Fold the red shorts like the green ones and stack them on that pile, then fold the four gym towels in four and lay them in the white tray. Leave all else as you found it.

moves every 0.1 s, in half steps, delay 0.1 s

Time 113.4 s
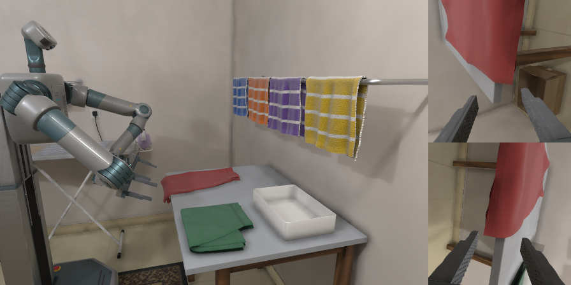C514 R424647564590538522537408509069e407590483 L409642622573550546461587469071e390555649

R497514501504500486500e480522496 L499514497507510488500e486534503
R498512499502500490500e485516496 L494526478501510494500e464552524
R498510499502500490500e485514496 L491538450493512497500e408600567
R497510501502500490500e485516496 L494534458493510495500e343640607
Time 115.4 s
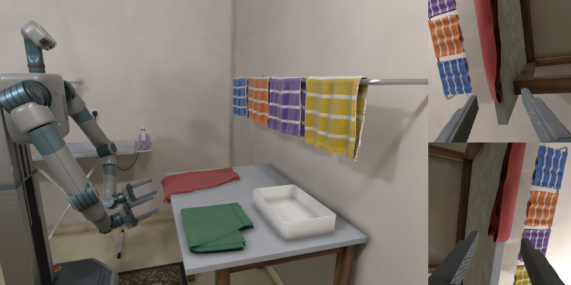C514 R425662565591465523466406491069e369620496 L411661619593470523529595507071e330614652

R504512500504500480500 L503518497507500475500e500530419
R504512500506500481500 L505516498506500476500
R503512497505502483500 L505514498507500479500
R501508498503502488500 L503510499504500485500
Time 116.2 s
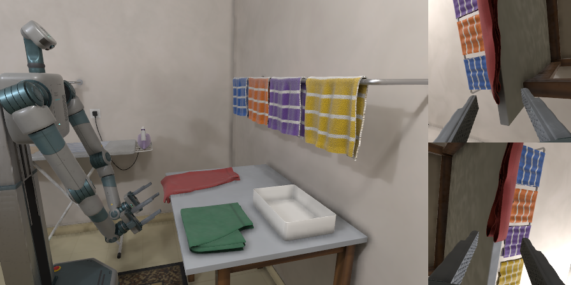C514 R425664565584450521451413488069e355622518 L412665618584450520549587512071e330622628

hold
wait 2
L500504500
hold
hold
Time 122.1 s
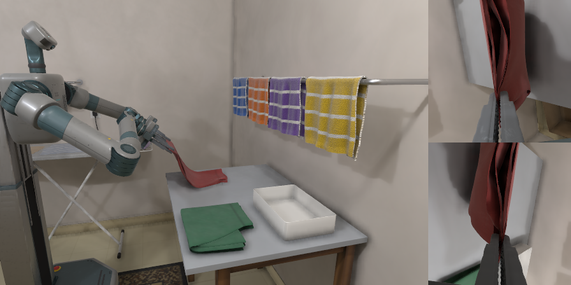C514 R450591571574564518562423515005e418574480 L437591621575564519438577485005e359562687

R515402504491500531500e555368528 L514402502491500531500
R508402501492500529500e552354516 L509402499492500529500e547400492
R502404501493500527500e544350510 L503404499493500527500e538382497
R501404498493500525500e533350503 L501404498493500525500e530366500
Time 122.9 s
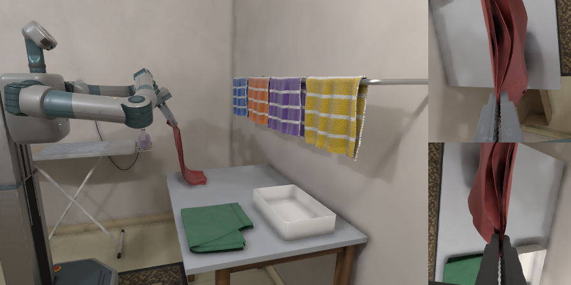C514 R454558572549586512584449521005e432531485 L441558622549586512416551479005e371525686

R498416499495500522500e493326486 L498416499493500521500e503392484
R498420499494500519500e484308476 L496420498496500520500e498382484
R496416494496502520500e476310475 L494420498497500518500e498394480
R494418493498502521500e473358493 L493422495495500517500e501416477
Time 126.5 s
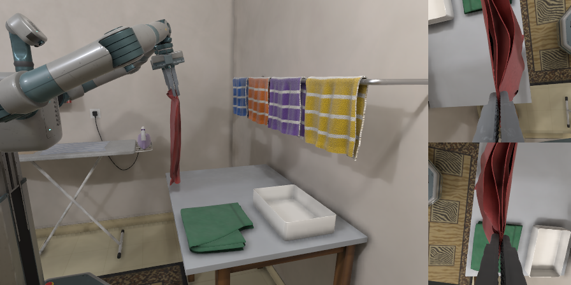C514 R462521536520598505595479523005e433481452 L449521586521598505405521477005e379483641

B500430499
B500429499
B500430500
B500433500
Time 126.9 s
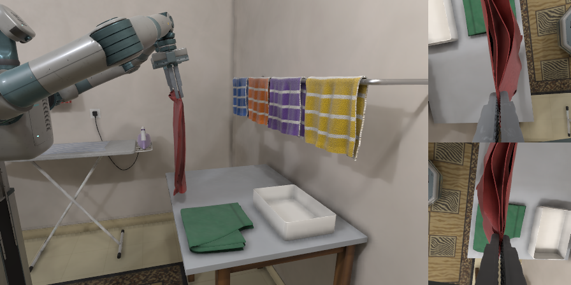C514 R469521506520598505595479523005e440481422 L457521556521598505405521477005e387483611

B500436499
B500441499
B500446500
B500453500
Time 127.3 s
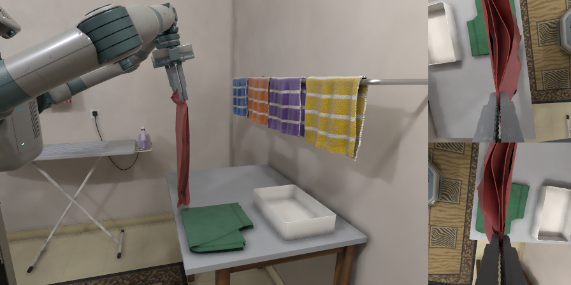C514 R476521478520598506595479523005e447481395 L463521529521598505405521477005e394483584

B500460500
B501468500
B501476500
B500485500
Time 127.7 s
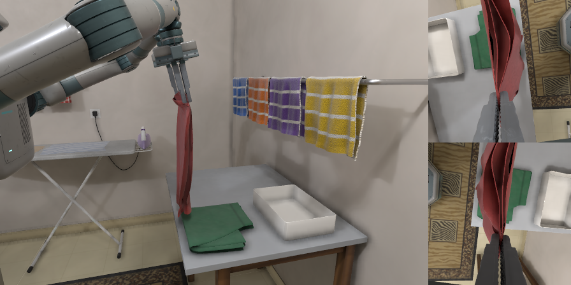C514 R480521461520598506595479523005e451481378 L468521511521598505405521477005e398483567

hold
hold
hold
hold
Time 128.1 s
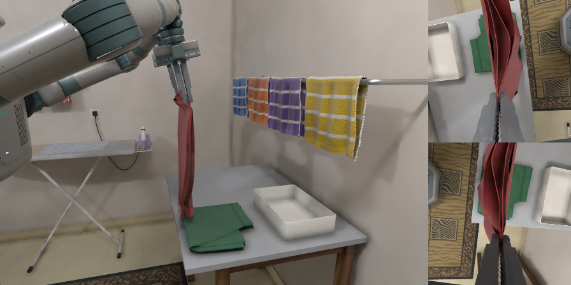C514 R481521457520598506595479523005e452481374 L469521508521598505405521477005e399483563

hold
hold
hold
hold
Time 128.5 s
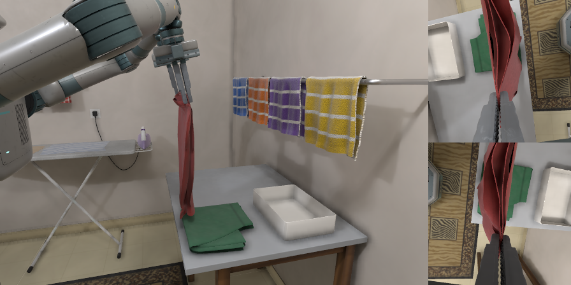C514 R481521458520598505595479523005e452481374 L468521509521598505405521477005e399483563

hold
hold
R479504482499500502500 L478504484499500502500
R460508466498500506500e493488471 L461508468498500506500
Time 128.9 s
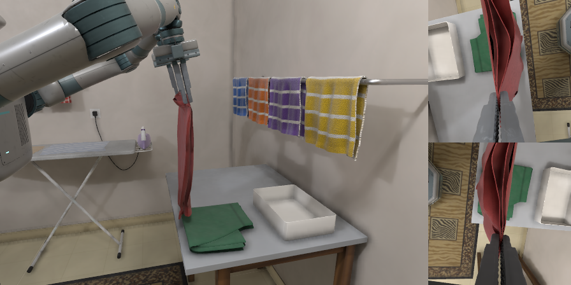C514 R481521458520598505595479523005e452481374 L469521508521598505405521477005e399483563

R443512450499500508500e487480453 L444514452499500508500e498478490
R435516444497500512500e489484450 L435518444497500512500e494472489
R434526446496500514500e495500456 L434526446496500514500e498478488
R439534454496500514500e500512465 L441534455496500514500
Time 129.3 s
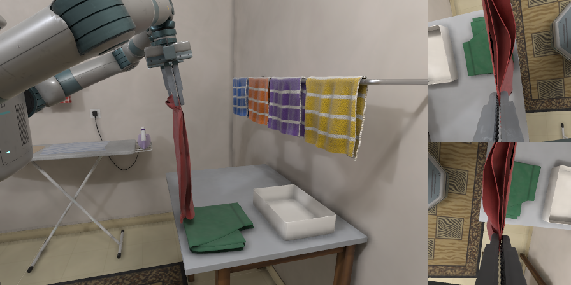C514 R474523452517598504596483523005e451479367 L461523502517598504404518477005e398480563

R452548469495500511500e506522476 L454548470496500514500
R463560480496500509500e509528484 L465560481
R470578489496500509500e514538488 L470578489497498507500
R473594493499500508500e517548492 L471594492497500507500
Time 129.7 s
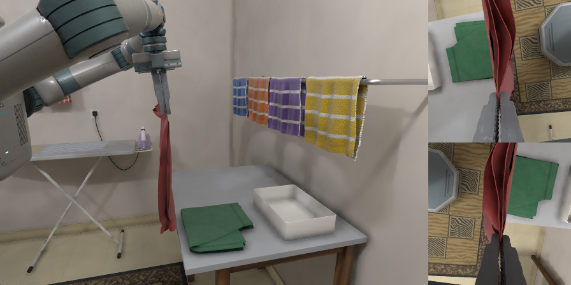C514 R465530445511599503597489524005e451482361 L453530496510599503403510477005e399481563

R475610493499500508500e518558493 L473610493497500507500
R478622495499500506500e518562493 L478620495498500506500
R483626495499500506500e519568497 L484624497498500506500
R488622497498500506500 L487622499498500506500
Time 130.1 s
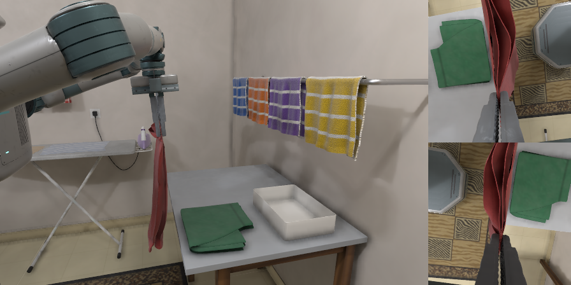C514 R461548445506600501597494524005e454491359 L449548495506600501403506476005e400490566

R492618499498500506500 L492618499499500506500
R494612499e516578503 L494612499e517578505
R496608498 L494608498e513574506
R496602498501500503500 L496602498499500502500
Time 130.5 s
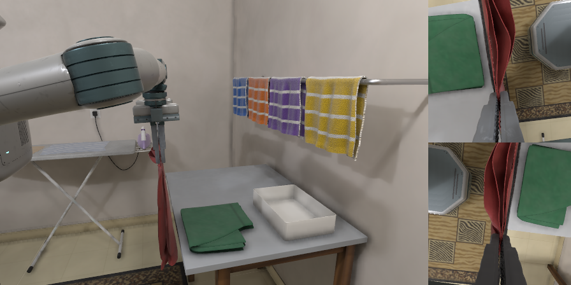C514 R460568444503600500597497524005e457503359 L447568495503600501403503476005e403502567

R496598498 L498596499
R498592499 L498592499499500502500
R500586500499500502500 L498586499499500502500
R501580498499500502500 L500580500499500502500
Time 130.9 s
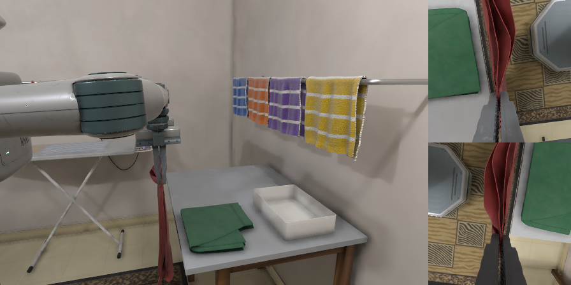C514 R460585444502600500597498524005e458515359 L447585495502600501403502476005e404514568

R501572498 L502570501499500502500
R500560500499500502500 L502560501
R500538500 L500538500
L498518499
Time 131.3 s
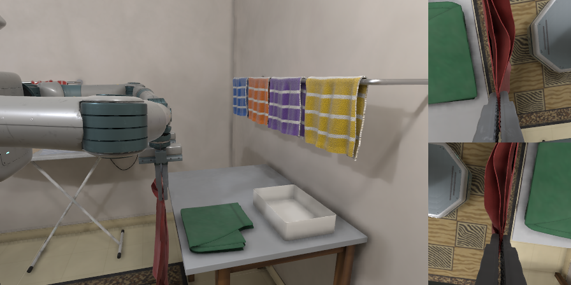C514 R460598444500600500597500524005e458523360 L448598495500600500403500476005e405522568

R498506499
hold
hold
hold
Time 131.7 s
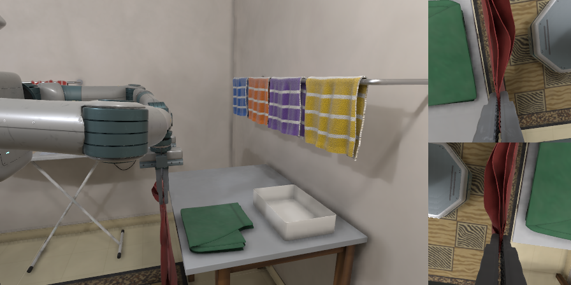C514 R460600444500600500597500524005e459524360 L448600495501600500403501476005e405523568

hold
hold
L498500499
hold
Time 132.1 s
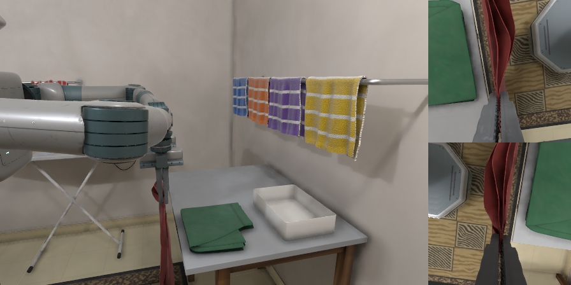C514 R461600444500600500597500524005e459524360 L448600495500600500403500476005e405523568

L500500500
hold
hold
hold
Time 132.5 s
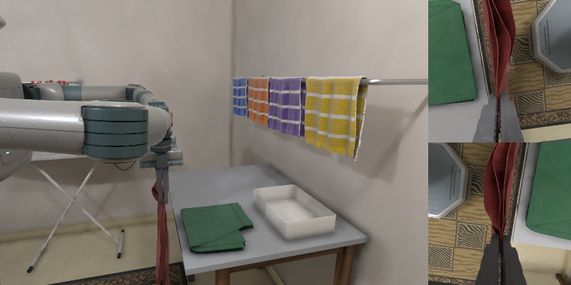C514 R460600444500600500597500524005e459524360 L448600495500600500403500476005e405523567

hold
hold
hold
hold
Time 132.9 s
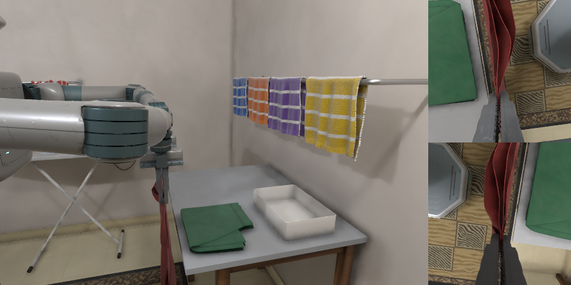C514 R460600444500600500597500524005e459524360 L448600495501600500403500476005e405523567

hold
hold
hold
hold
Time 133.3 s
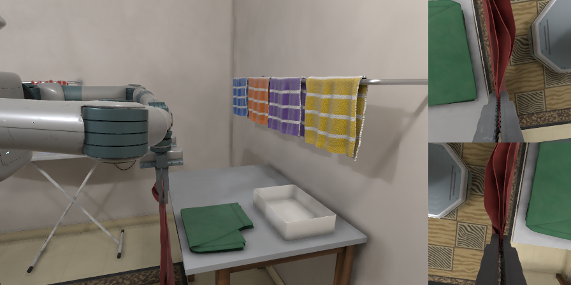C514 R460600444500600500597500524005e459524360 L448600495501600500403500476005e405523567

hold
hold
hold
hold
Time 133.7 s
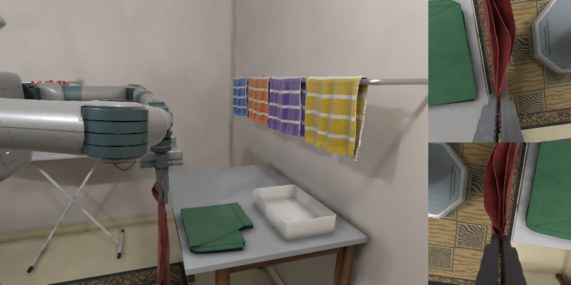C514 R460600444500600500597500524005e459524360 L448600495501600500403500476005e405523567

hold
hold
hold
hold
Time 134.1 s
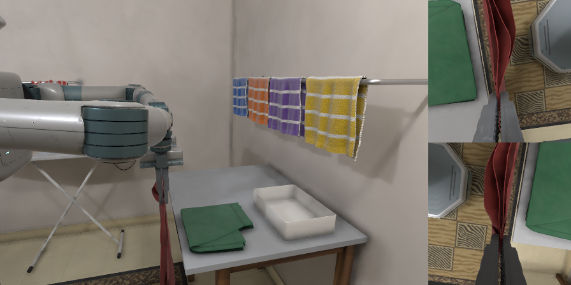C514 R460600444500600500597500524005e459524360 L448600495501600500403500476005e405523567

hold
hold
hold
hold
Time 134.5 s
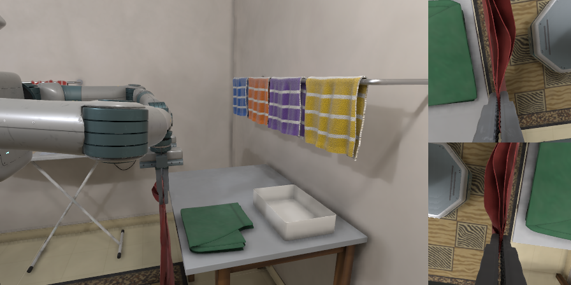C514 R460600444500600500597500524005e459524360 L448600495501600500403500476005e405523567

hold
hold
hold
hold
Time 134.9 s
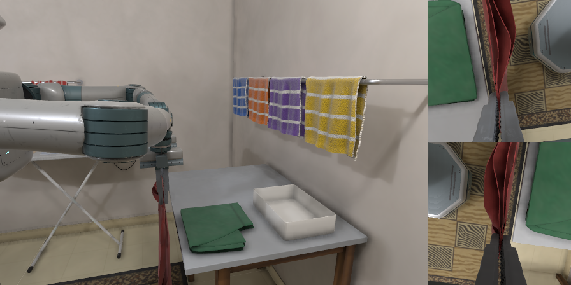C514 R460600444500600500597500524005e459524360 L448600495501600500403500476005e405523567

B505500500
B512500500
B520500500
B527501500
